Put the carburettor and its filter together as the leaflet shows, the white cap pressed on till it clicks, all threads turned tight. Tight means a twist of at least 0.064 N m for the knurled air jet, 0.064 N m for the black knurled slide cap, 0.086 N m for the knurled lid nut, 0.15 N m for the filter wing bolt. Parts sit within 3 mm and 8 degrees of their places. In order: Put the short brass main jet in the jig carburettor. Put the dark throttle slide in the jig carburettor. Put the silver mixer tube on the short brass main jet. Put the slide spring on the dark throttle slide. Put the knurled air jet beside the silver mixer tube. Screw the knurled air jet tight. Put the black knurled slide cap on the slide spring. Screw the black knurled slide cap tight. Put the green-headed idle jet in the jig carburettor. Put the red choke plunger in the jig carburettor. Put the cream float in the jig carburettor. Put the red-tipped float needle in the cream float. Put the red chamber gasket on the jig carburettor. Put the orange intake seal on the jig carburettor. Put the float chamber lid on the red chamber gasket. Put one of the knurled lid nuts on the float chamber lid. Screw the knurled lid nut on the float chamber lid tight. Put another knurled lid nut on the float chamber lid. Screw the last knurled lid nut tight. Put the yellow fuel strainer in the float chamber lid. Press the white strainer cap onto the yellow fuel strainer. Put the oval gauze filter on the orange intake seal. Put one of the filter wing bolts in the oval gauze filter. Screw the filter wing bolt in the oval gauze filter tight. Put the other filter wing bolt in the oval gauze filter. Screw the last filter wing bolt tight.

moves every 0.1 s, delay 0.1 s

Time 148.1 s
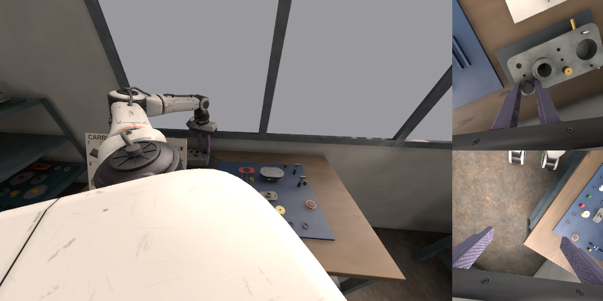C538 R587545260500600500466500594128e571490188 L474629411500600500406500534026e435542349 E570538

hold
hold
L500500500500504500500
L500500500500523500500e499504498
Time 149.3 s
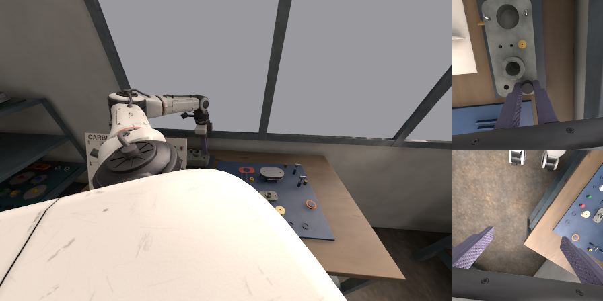C538 R587545260500600500466500594128e572490188 L474629411500600500515500599022e435543349 E570538

L499500500500506500500
L500500500500479500500
L500500500500457500500
L500500500500448500500e501501501
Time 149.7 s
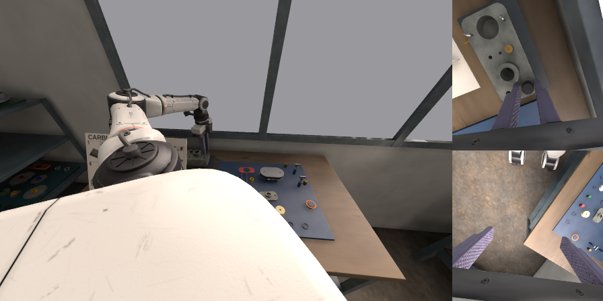C538 R587545260500600500466500594128e571490188 L473629411500600500527500596026e434543349 E570538

L500500500500447500500
L500500500500447500500
L500500500500447500500e502501502
L501500500500447500500
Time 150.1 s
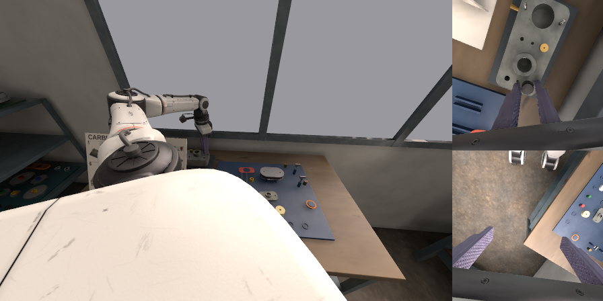C538 R587545260500600500466500594128e571490188 L473629411500600500449500586026e434543349 E570538

L500500500500450500500
L500500500500469500500
hold
L500500500500499500500
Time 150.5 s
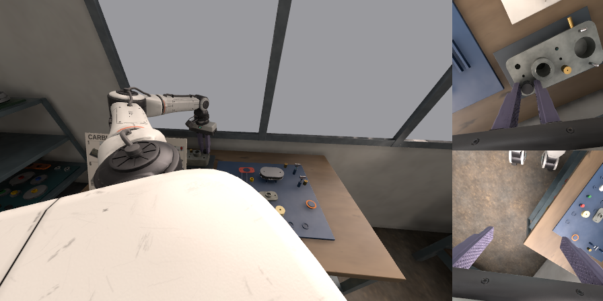C538 R587544260500600500466500594128e571490188 L473629411500600500407500536026e435542349 E570538

L500500500500500500474
hold
hold
hold
L500500500500504500500
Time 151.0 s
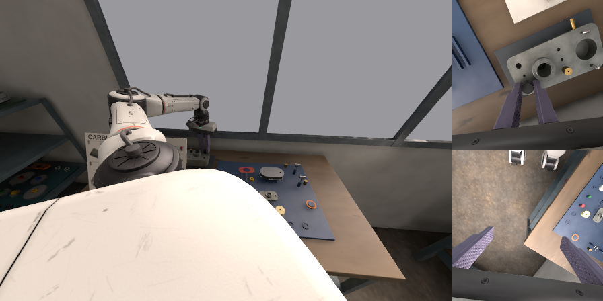C538 R587544260500600500466500594128e571490188 L474629411500600501406500535022e435542349 E570538

L500500500500523500500
L500500500499543500500e501503499
L500500500499551500500
L500500500500553500500
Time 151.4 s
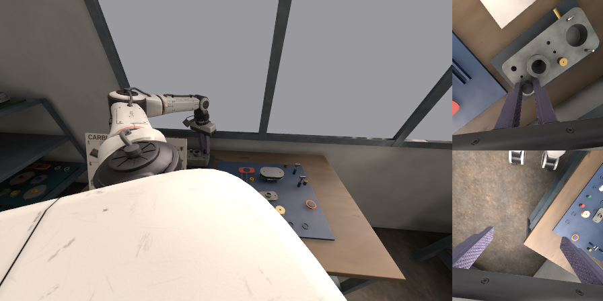C538 R587545260500600500466500594128e572490188 L474629411500600500424500564022e435543349 E570538

L500500500500553500500
L500500500500553500500
L500500500500553500500e499503499
L499500500500550500510
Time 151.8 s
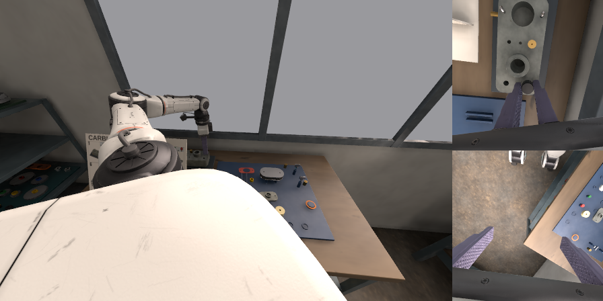C538 R587545260500600500466500594128e572490188 L474630411500600500494500600022e435543349 E570538

L499500500500531500504
L500500500500507500500
L500500500500479500500
L500500500500457500500
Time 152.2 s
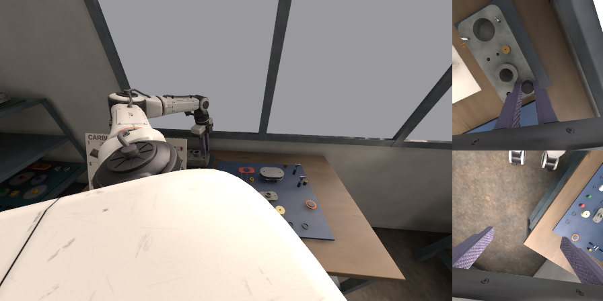C538 R587545260500600500466500594128e571490188 L474629411500600500539500592025e434544349 E570538

L500500500500448500500
L500500500500447500500e501502501
L500500500500447500500
L500500500500446500500
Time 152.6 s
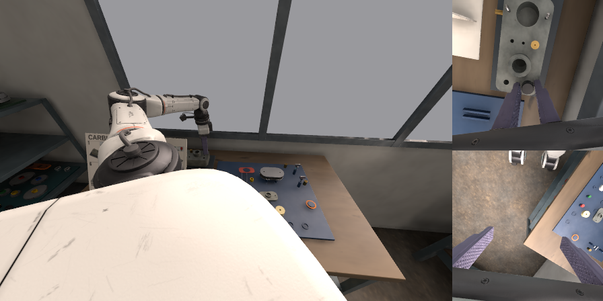C538 R587545260500600500466500594128e571490188 L474629411500600500468500595026e435543349 E570538

L500500500500446500500
L500500500500451500500
L500500500500470500500e500503499
L500500500500490500500
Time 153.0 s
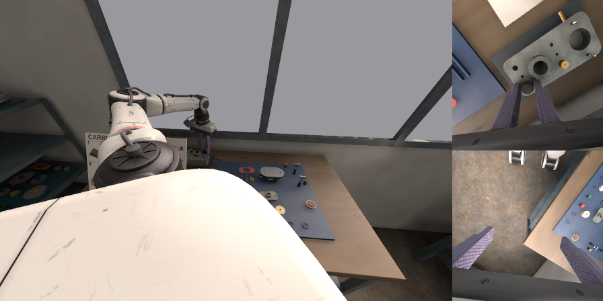C538 R587544260500600500466500594128e571490188 L473629411500600500410500543026e435542349 E570538

hold
L500500500500500500474
L500500500
hold
hold
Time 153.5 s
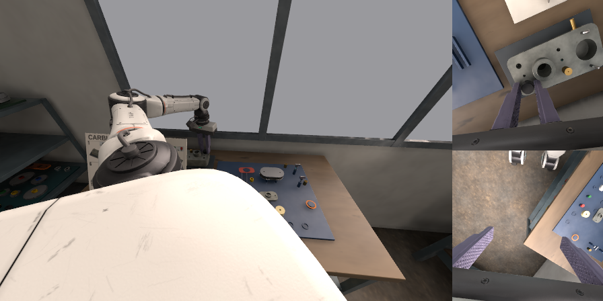C538 R587545260500600500466500594128e572490188 L474629411500600500406500535026e435543349 E570538

hold
hold
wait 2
L500500500500523500500
L500500500500545500500
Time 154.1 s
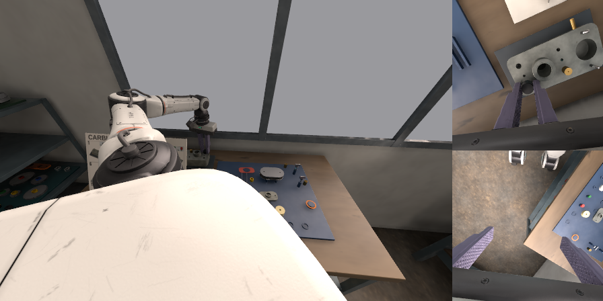C538 R587545260500600500466500594128e572490188 L474629411500600500406500535022e435543349 E570538

L500500500500553500500
L500500500500555500500
L500500500500555500500e501502501
L500500500500554500500
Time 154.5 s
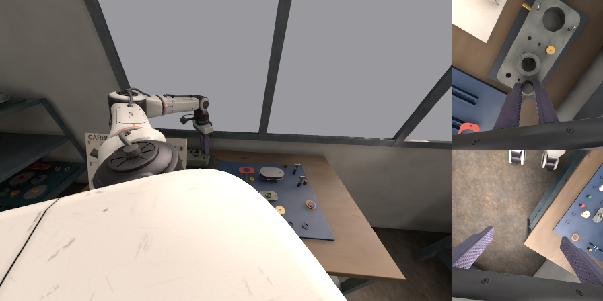C538 R587545260500600500466500594128e572490188 L474629411500600500454500589023e435543349 E570538

L500500500500555500500
L499500500500551500510
L500500500500532500503
L500500500500508500500
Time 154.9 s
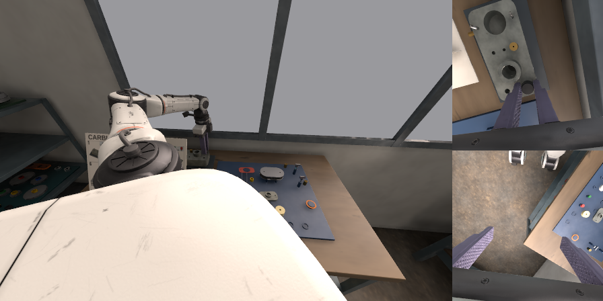C538 R587545260500600500466500594128e572490188 L473629411500600500532500595023e435543349 E570538

L500500500500480500500e500503500
L500500500500457500500
L500500500500448500500
L500500500500447500500
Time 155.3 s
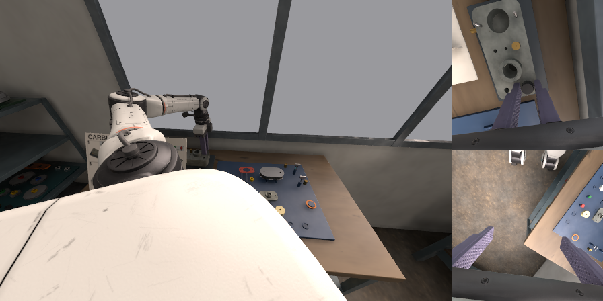C538 R587544260500600500466500594128e571490188 L473629411500600500508500600026e435543349 E570538

L500500500500447500500e501501501
L500500500500447500500
L500500500500447500500
L500500500500451500500
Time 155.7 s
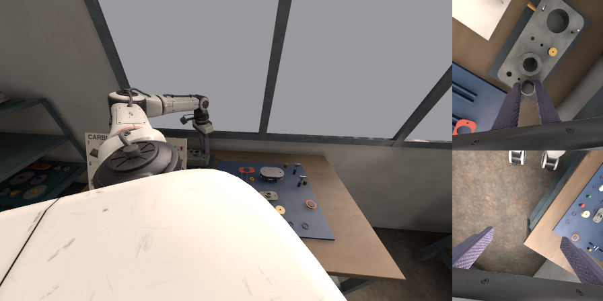C538 R587544260500600500466500594128e571490188 L473629411500600500433500574026e435543349 E570538

L500500500500470500500
L500500500500489500500
hold
L500500500500501500474
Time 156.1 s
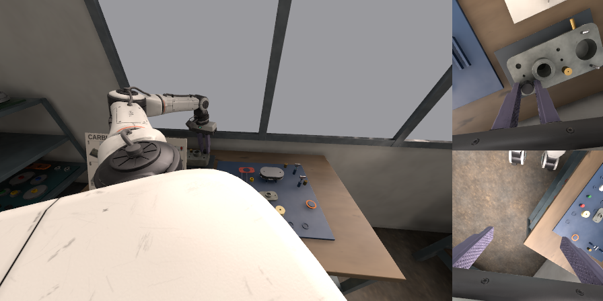C538 R587544260500600500466500594128e571490188 L473629411500600500406500534026e435542349 E570538

hold
hold
hold
hold
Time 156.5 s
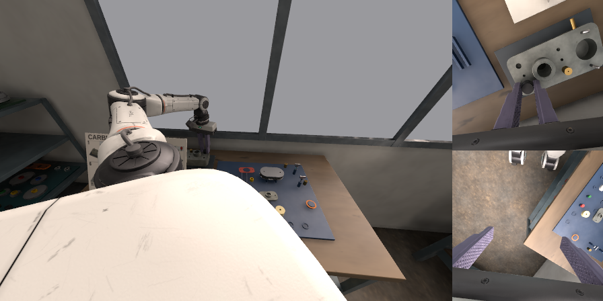C538 R587544260500600500466500594128e571490188 L474629411500600500406500535022e435542349 E570538

hold
L500500500500503500500
L500500500500521500500e500504499
L500500500500541500500
L500500500500549500500
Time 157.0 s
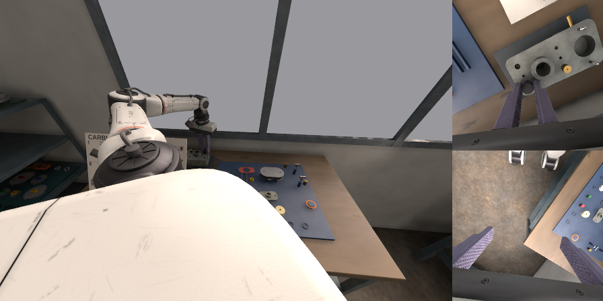C538 R587545260500600500466500594128e571490188 L474629411500600500412500547023e435543349 E570538

L500500500500551501500
L500500500500552500500
L500500500500551500500e499503499
L500500500500551500500
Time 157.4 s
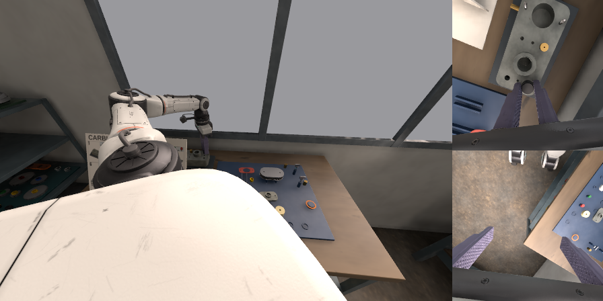C538 R587545260500600500466500594128e572490188 L474629411500600500467500594023e435543349 E570538

L500500500500548500500
L500500500500530500500
L500500500500511500500
hold
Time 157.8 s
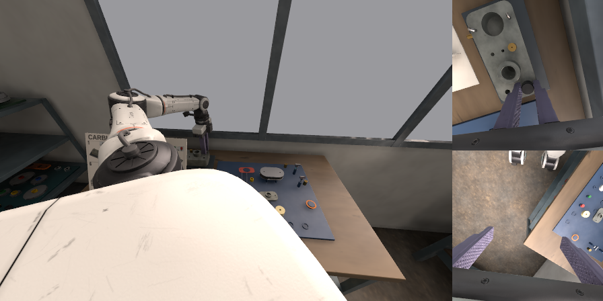C538 R587545260500600500466500594128e571490188 L473629411500600500529500596022e435543349 E570538

hold
L500500500500507500500
L500500500500512500500
L500500500500509500500
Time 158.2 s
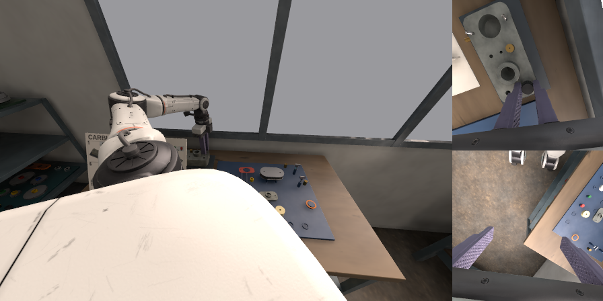C538 R587545260500600500466500594128e571490188 L473629411500600500534500594022e435543349 E570538

hold
hold
L501500500500501500510
L501500500500501500504
hold
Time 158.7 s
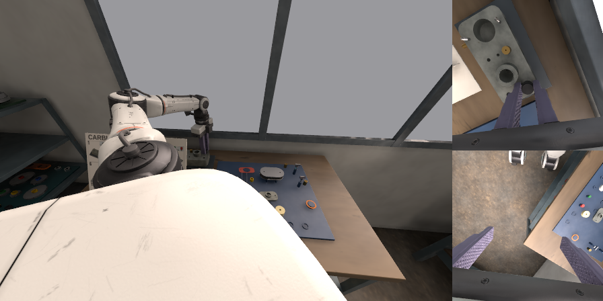C538 R587545260500600500466500594128e572490188 L473629411500600500540500592022e435543349 E570538

hold
hold
hold
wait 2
L499494500
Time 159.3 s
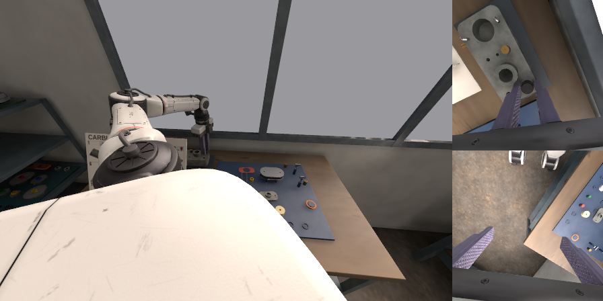C538 R587545260500600500466500594128e571490188 L474629411500600500541500591026e435543349 E570538

L500488498
L506484490
L513484481500500500496
L521488470e489503492
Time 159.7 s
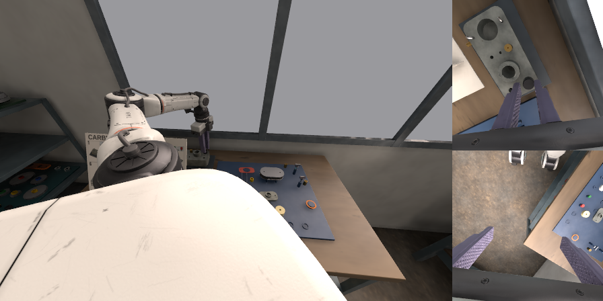C538 R587545260500600500466500594128e572490188 L475625409500600500541500591026e433543348 E570538

L527494461
L529497458
L529499457
L529500457499499500500
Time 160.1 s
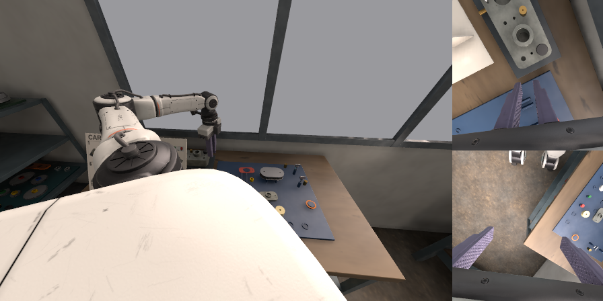C538 R587545260500600500466500594128e572490188 L486621393500600501541499591022e429543345 E570538

L530501456e503502502
L530502456
L529502457
L529503457
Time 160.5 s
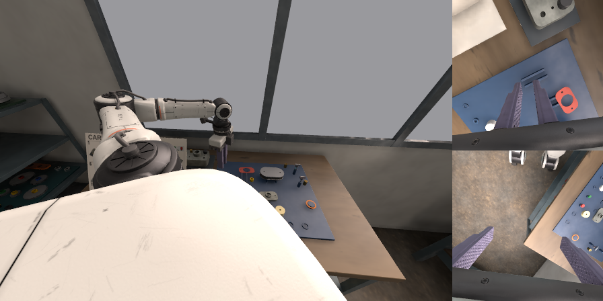C538 R587545260500600500466500594128e572490188 L499621374500600501540499591022e430543346 E570538

L530503457
L529504458
L529504458
L529505457
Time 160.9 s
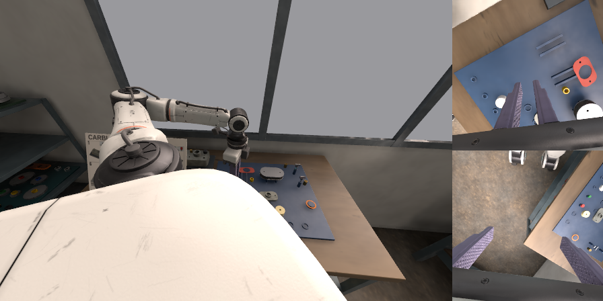C538 R587545260500600500466500594128e571490188 L511623354499600501540500591022e438542351 E570538

L529505457500499499500
L529507458
L529508459
L526510462499500500500e549500510
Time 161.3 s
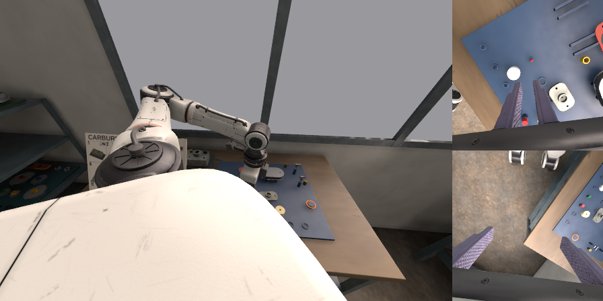C538 R587545260500600500466500594128e572490188 L524625335500600501540499592022e455542358 E570538

L522512467e544500506
L514512480e529502502
L505511492e511501501
L502507498e503501500
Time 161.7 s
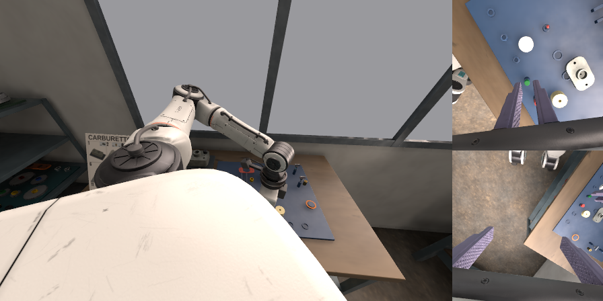C538 R587545260500600500466500594128e571490188 L533630321499600501540499592022e473543361 E570538

hold
hold
hold
hold
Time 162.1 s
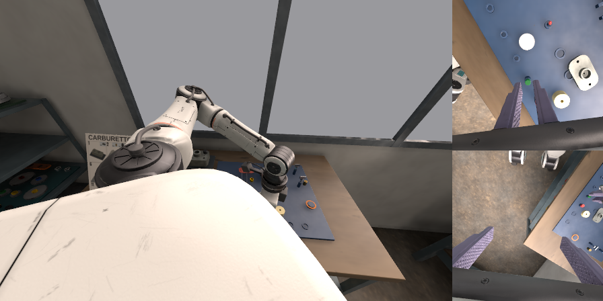C538 R587545260500600500466500594128e572490188 L534632321500600500540500592022e474543360 E570538

L500505501
L500511501
L500515500
L499516500
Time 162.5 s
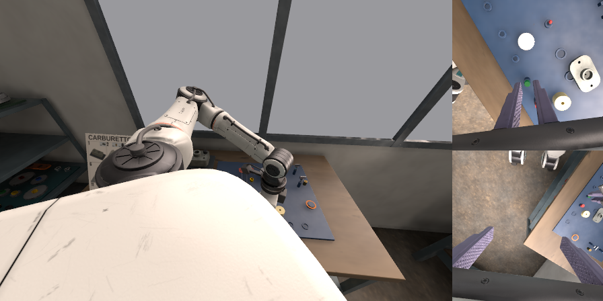C538 R587545260500600500466500594128e572490188 L534636321500600500540500592022e475544360 E570538

L500512500
L500508500
hold
L500501500
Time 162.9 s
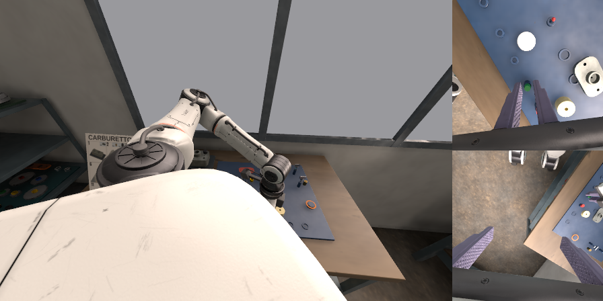C538 R587545260500600500466500594128e572490188 L534640321500600500540500592022e476545360 E570538

hold
L500500500500500500494
hold
hold
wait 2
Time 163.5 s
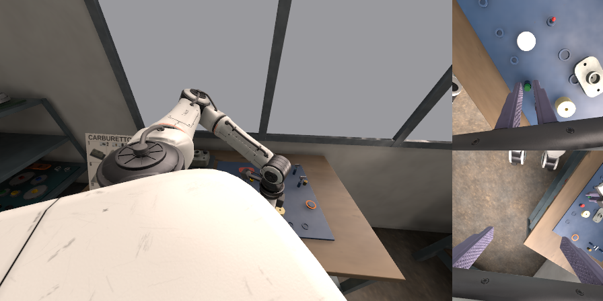C538 R587545260500600500466500594128e572490188 L534640321500600500540500592016e476546360 E570538

L500500500500500500494
hold
L500500500500500500497
hold
L500500500500500500497
hold
L500500500500500500497
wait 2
L500494500
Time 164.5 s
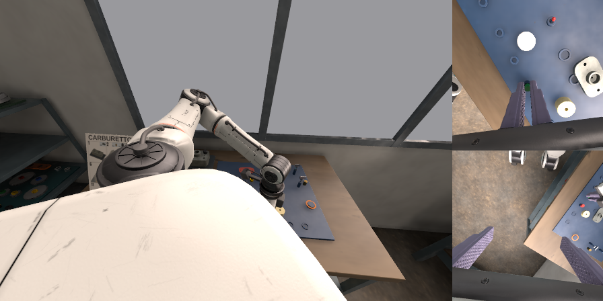C538 R587545260500600500466500594128e572490188 L534640321500600500540500592011e476546360 E570538

L499487501
L497480507500499500500
L493476516500498500500
L487477529500497500500
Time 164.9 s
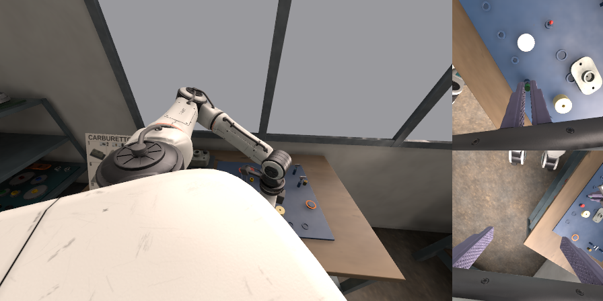C538 R587545260500600500466500594128e572490188 L533635322500600500539500592011e473544360 E570538

L481481540500496500500
L478485545500496500500
L475488545500496501500
L473489544500496501500
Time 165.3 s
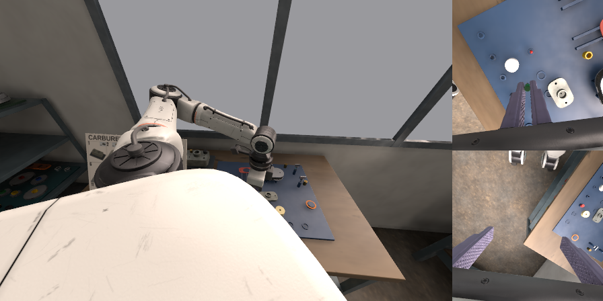C538 R587545260500600500466500594128e572490188 L526626338501600500534500594011e455542358 E570538

L472490543500496500500e466502485
L470492542501496500500e468505484
L468493541501496501500e472506485
L466493539501496501500e476502486
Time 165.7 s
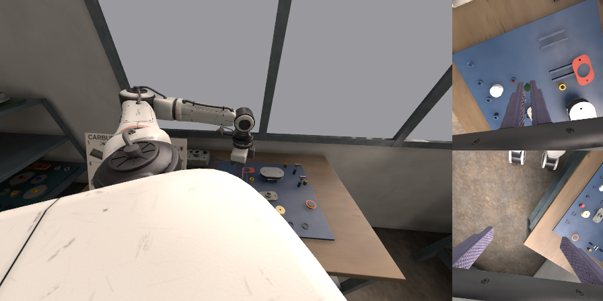C538 R587545260500600500466500594128e572490188 L513621358501600500528500596011e439542351 E570538

L464494538500496501500e478501486
L462495536500496500500e480501486
L462496535501496500500e483501487
L460497533501496501500e484502487
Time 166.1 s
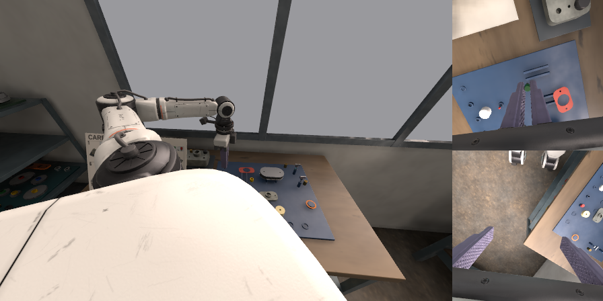C538 R587545260500600500466500594128e571490188 L497619375501600499522501597011e429543345 E570538

L458497531501496501500e486502488
L457499529501496500500e488502489
L456500528500496500500
L454502526500497501500
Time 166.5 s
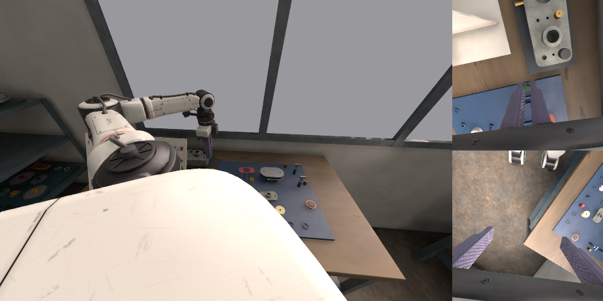C538 R587545260500600500466500594128e572490188 L479618389500600500516500599011e422545340 E570538

L454504524501497501500
L458508520501496500500
L464512516501496500500
L478513510
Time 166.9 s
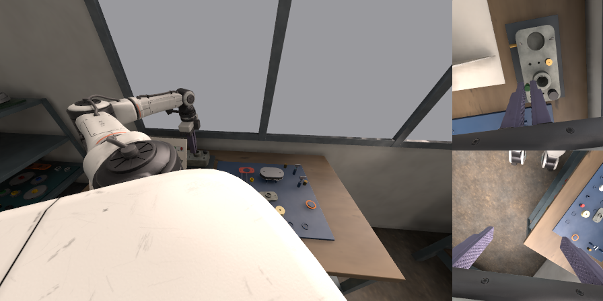C538 R587545260500600500466500594128e572490188 L459620400501600499511501599011e419544337 E570538

L492512504e501505501
L499508501
hold
hold
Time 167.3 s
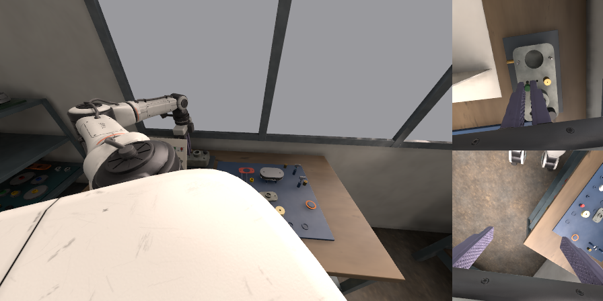C538 R587545260500600500466500594128e572490187 L453625402501600500509500600011e419546336 E570538

hold
L499502500
L499505500
L500506500
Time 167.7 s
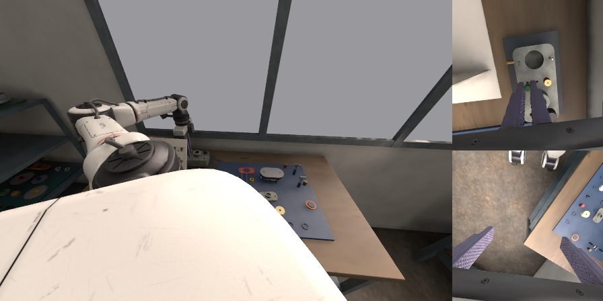C538 R587545260500600500466500594128e572490188 L453626402500600500509500600011e419546336 E570538

L500505500
L500507500
L500509500
L500508500
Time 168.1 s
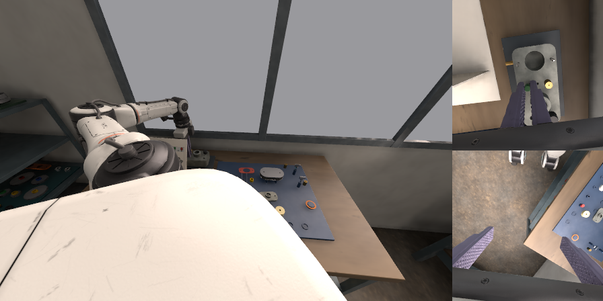C538 R587545260500600500466500594128e572490188 L453629402500600500509500600011e419547336 E570538

L500505500
hold
L500501500
hold
hold
L500501500500500500507
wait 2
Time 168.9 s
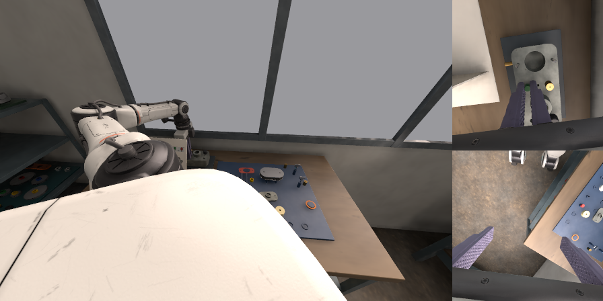C538 R587545260500600500466500594128e572490188 L453631403500600500509500600011e420547337 E570538

hold
hold
hold
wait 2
L500494500
